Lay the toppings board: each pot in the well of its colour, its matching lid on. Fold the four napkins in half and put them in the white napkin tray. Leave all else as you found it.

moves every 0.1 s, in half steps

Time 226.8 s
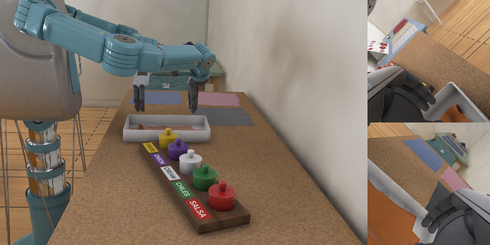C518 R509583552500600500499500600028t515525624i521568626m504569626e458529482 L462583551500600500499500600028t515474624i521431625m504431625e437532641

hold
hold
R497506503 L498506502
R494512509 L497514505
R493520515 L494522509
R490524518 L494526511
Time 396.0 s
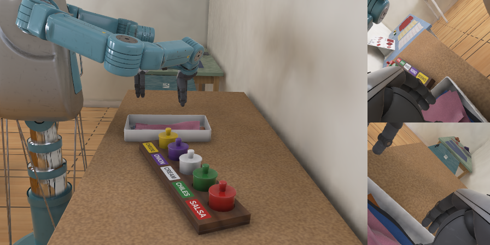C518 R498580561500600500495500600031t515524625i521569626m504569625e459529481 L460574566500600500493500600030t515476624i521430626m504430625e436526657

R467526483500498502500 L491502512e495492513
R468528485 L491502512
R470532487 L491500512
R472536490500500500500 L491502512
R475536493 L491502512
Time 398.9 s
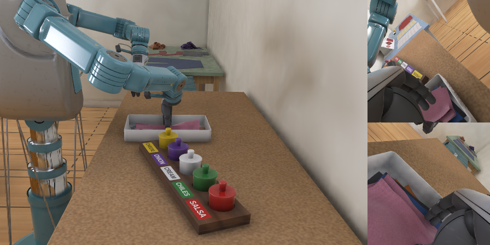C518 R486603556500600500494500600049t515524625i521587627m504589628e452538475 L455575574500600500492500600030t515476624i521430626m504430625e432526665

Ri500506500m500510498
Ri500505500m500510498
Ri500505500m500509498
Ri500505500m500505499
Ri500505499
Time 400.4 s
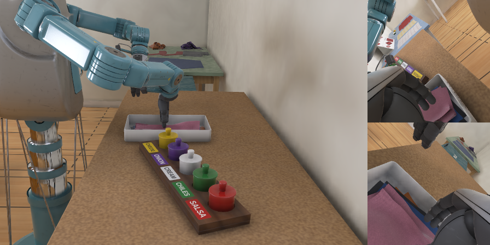C518 R483598556500600500494500600043t515522625i521579626m504579626e452535473 L455575574500600500492500600030t515476624i521430626m504430625e432526665

Rt500502500i500499500m500500499
Rt501513498i500495499m500499499
Rt500503500i500495500m500496500
Rt500504499i500493499m500496500
Rt501511497i500488498m500493499
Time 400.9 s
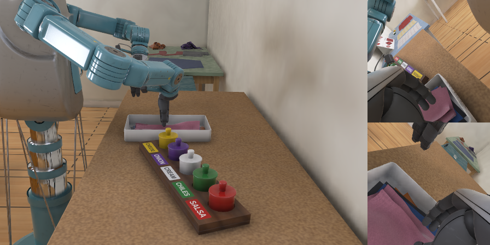C518 R483598556500600500494500600029t515527624i521570625m504572625e452535473 L455575574500600500492500600030t515476624i521430626m504430625e432526665

R500502500t500497500i500499500m500498500
R497506503t500501500i500499500
R492512508t499492502i500505501
R492514508
R495516505
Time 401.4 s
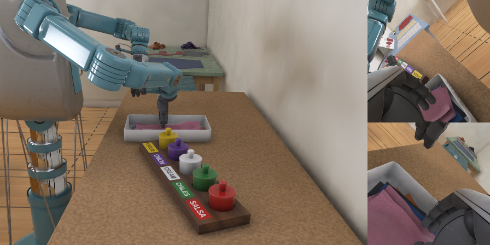C518 R482600557500600500494500600028t515526624i521569625m504570625e452536474 L455575574500600500492500600030t515476624i521430626m504430625e432526665

R498514500
R501512496t500499500
R502508490
R501506488
R501504486
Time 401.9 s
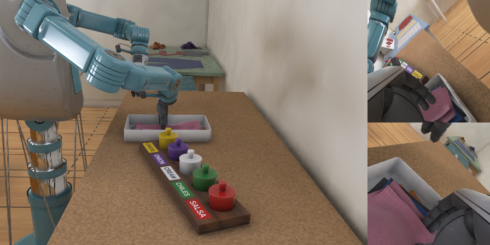C518 R482602556500600500494500600030t515525624i521569625m504570625e451537473 L455575574500600500492500600030t515476624i521430626m504430625e432526665

R501504488
R500504492
R499504494
R501504496
hold
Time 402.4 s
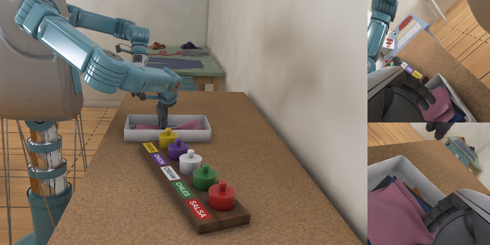C518 R482603554500600500494500600030t515525624i521569625m504570625e450537472 L455575574500600500492500600030t515476624i521430626m504430625e432526665

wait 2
Rt500499500
hold
R500502500
R500504500
R500506500
hold
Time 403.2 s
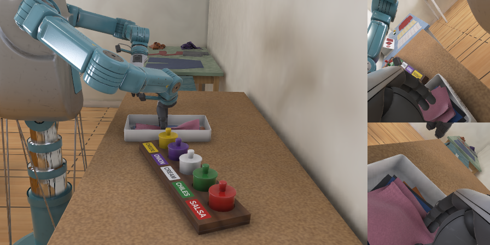C518 R482604554500600500494500600030t515525624i521569625m504570625e450537472 L455575574500600500492500600030t515476624i521430626m504430625e432526665

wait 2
Ri500508500m500508500
Ri500514501m500511501
Ri499514501m500513503
Ri500511501m500513502
Ri500509500m500514501
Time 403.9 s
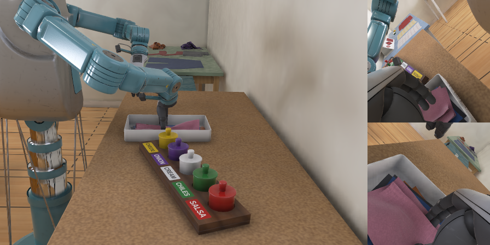C518 R482604554500600500494500600043t515524624i521584626m504581626e450537472 L455575574500600500492500600030t515476624i521430626m504430625e432526665

Ri500507500m500514501
Ri500505500m500514500
Ri500504500m500514500
Ri500504500m500514499
Rm500513499
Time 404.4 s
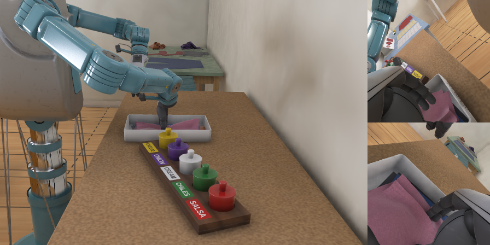C518 R482604554500600500494500600056t515524624i521593626m504598626e450537472 L455575574500600500492500600030t515476624i521430626m504430625e432526665

Ri500503500m500510499
Ri500503500
Ri500503500
Ri500503500
Ri500504500
Ri500504499
Ri501506499
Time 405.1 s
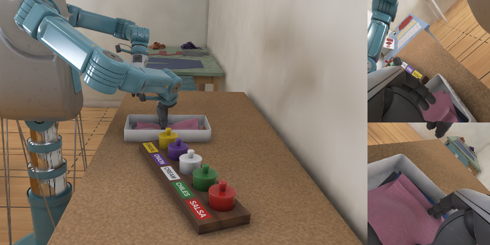C518 R482604554500600500494500600062t515524624i521600626m504603625e450538472 L455575574500600500492500600030t515476624i521430626m504430625e432526665

Ri501506498
Ri500503499
Ri500501500
R498496502 L502500498
R498486502i500501500 L503498497
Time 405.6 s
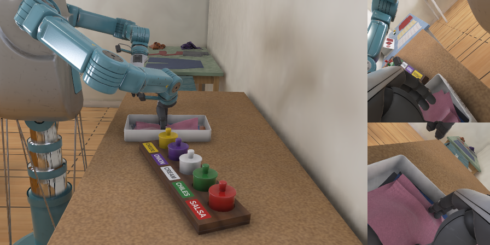C518 R482603554500600500494500600066t515524624i521605625m504605625e450537472 L456575573500600500492500600030t515476624i521430626m504430625e432526665

R500472500 L504498493
R502460500 L506498489
R504452501 L507498487
R506450501 L507496487
R512452503 L509496486
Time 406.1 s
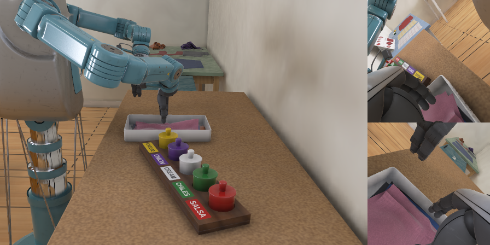C518 R483592554500600500494500600067t515524624i521605624m504606625e451533470 L457574570500600500492500600030t515476624i521430626m504430625e434526663

R520456502 L509496486
R530460504e516480512 L509498486
R538464504e519480516 L509498486
R542468505 L509496486
R544470505 L507496485
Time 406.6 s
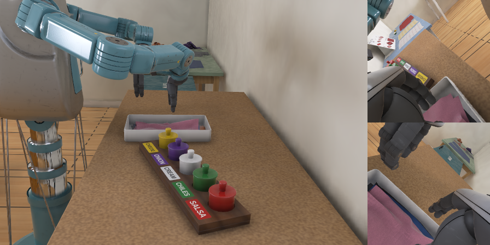C518 R492582555500600500494500600067t515524624i521605624m504606625e454529473 L460573566500600500492500600030t515476624i521430626m504430625e436525658

R544470505 L507496485
R546470506 L509498488
R542472505 L509498488
R536476506 L508498490
R528482504 L506498491
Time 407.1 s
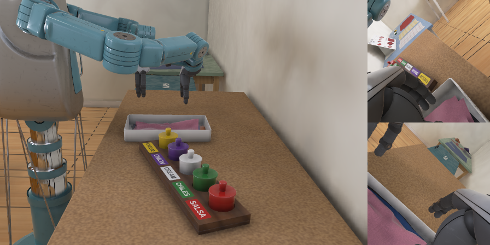C518 R503575556500600500494500600067t515524624i521605624m504606625e459527480 L462573563500600500492500600030t515476624i521430626m504430625e437525655

R520488502 L503498495
R510492500 L501498496
hold
R500500500
hold
hold
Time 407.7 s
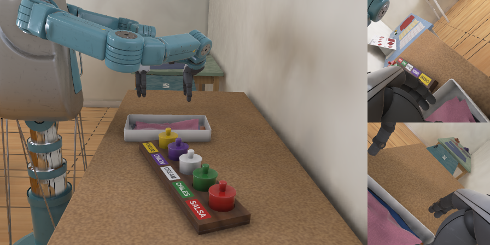C518 R505574556500600500494500600067t515524624i521605624m504606625e460526482 L462573563500600500492500600030t515476624i521430626m504430625e437525654

R503498495500506500500t500476500i500489501m500488500 L507498508500496500500t500504500i500496500m500496500
R504492491500512500500t500470500i500495501m500494500 L513494515500488500500t500509500i500491500m500491500
R505486485500518500500t501473500i500503499m500502500 L519488525500482500500t500514500i500486500m500486500
R506484481500524500500t500482498m500508500 L522486531500476500500t500517500i500484500m500484500
R507482477500528500500i500505499 L527486537500472500500t500518500i500483500m500483500
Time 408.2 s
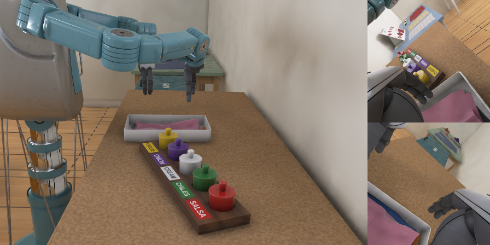C518 R506571553500600500509500600096t515491624i521605624m504605625e458525478 L466570568500600500477500597063t515492624i521414626m504414626e436523658

R507480477500530500500 L528484539500470500500t500517500i500483500m500482500e492480529
R507480477500530500500 L528484539500470500500t500517499i500486500m500483500
R507482477500530500500 L527484537500470500500
R507484479500530500500e487482475 L528488533500470500500i500495499
R504486480500530500500 L526490530502470500500i500497499
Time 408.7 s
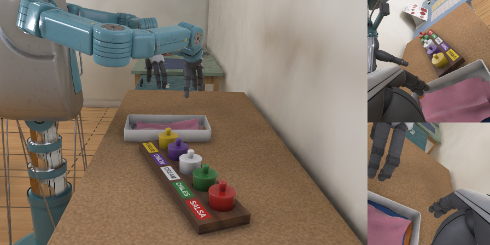C518 R507566547500600500536500593096t515488623i521606624m504606625e455521470 L474566578500600500451500587096t515511623i521396625m504394626e434520665

R504488480500530500500 L525492528502470500500t500501500
R504490480500530500500 L523492525500470500500
R504490482500530500500 L523494525500468500500
R504492482500530500500 L523494525500470500500
R503492484500526500500 L520494523500474500500
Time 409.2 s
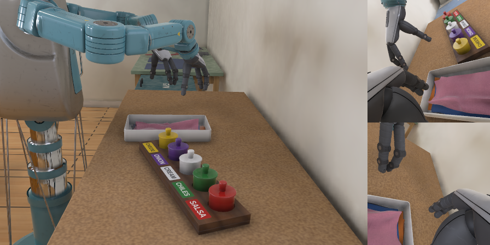C518 R508564542500600500560500580096t515488623i521606624m504606625e451519466 L480564584500600500429500571096t515512623i521394624m504394626e433518668

R503494486500522500500 L517496518500478500500
R502494490500516500500 L514498513500482498500
R501496494500512500500 L510498510500488498500
R501498496
hold
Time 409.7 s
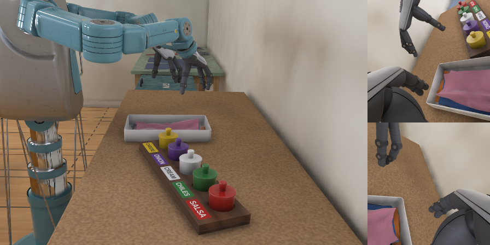C518 R509563540500600500569500572096t515488623i521606624m504606625e450518464 L483564587500600500422500562096t515512623i521394624m504394626e432518668

hold
hold
R490498488500504500500 L494498507500498500500
R479494473500510500500 L489494514
R467488456500518500500 L481490520500496500500
R459486444500522500500 L476488525500494500500
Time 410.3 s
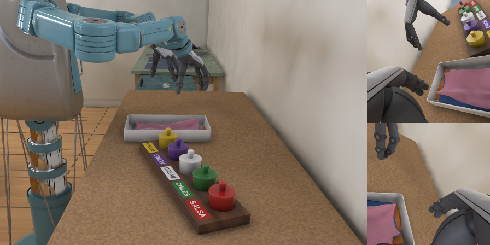C518 R505561535500600500574500567096t515488623i521606624m504606625e446517459 L480563590501600500421501561096t515512623i521394624m504394626e431518671

R453486434500526500500 L473488531500494500500e481484529
R449484432500526500500 L470488532500494502500e479484530
R448482429500528500500 L468488532500492502500
R446484429500528502500 L467488532500492500500
R444488428500524502500 L467490532502494500500
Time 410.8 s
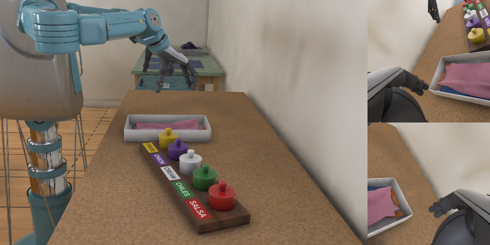C518 R491557517501600501588499547096t515488623i521606624m504606625e427511446 L473560598501600499417501555096t515512623i521394624m504394626e424515680

R444490430498520502500 L467492530502494502500
R444492430500518502500 L465492529500494502500
R444494430500518502500 L465492529500494500500
R441494432500518500500e399472484 L463494529500494500500
R443494432500518500500e399478492 L463494529502494500500
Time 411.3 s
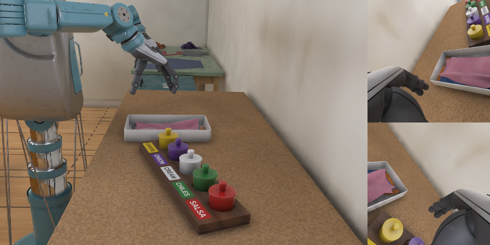C518 R476555499500600500595500531096t515488623i521606624m504606625e402503438 L463557606501600500414501551096t515512623i521394624m504394626e417514688

R450494440500516502500 L468496526
R458496450500514502500 L473496521500496500500
R471498463500510500500 L480498516500496502500
R479498475500506500500 L487498512
R490498488
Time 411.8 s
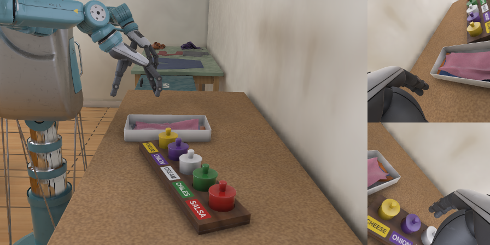C518 R466554487501600500598499520096t515488623i521606624m504606625e383499439 L457556611500600500412500548096t515512623i521394624m504394626e411513692

R497500495
hold
hold
hold
hold
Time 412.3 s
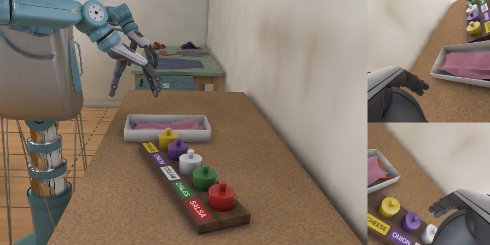C518 R465554486500600500598500520096t515488623i521606624m504606625e382498439 L457556611500600500412500548096t515512623i521394624m504394626e411513692

hold
hold
hold
hold
hold
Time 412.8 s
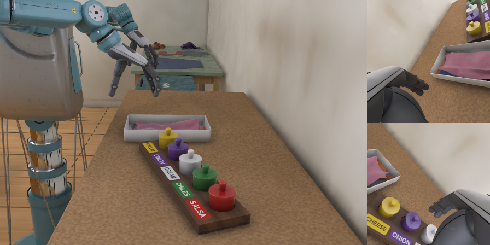C518 R465554486500600500598500520096t515488623i521606624m504606625e382498439 L457556611500600500412500548096t515512623i521394624m504394626e411513692

done
